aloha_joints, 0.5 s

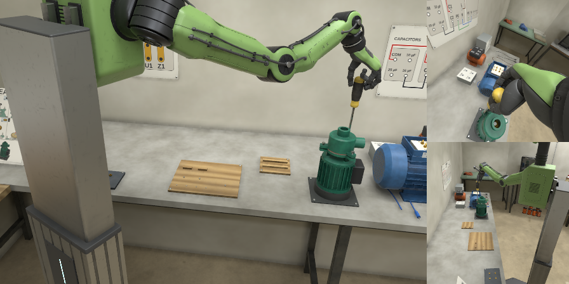R joints 58 26 52 -83 50, 696 -449 385, 16 20 -97, 45 -89 -11, 33, tips 14 22 125, 25 70 125, 6 71 124, -10 42 57. Torso joints 923. Base. Camera -530 -760 767, 72 52 -46, 60 -80 2
[1.014, 0.447, 0.913, -1.440, 0.865, 0.34, 0.014, 0.022, 0.125, 0.025, 0.070, 0.125, 0.006, 0.071, 0.124, -0.010, 0.042, 0.057, 0.923, 0.000, 0.000, 0.000]

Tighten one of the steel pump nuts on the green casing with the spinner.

[1.100, 0.401, 0.780, -1.348, -0.182, 0.35, 0.015, 0.022, 0.124, 0.024, 0.071, 0.125, 0.006, 0.071, 0.125, -0.010, 0.040, 0.065, 0.923, 0.000, 0.000, 0.000]
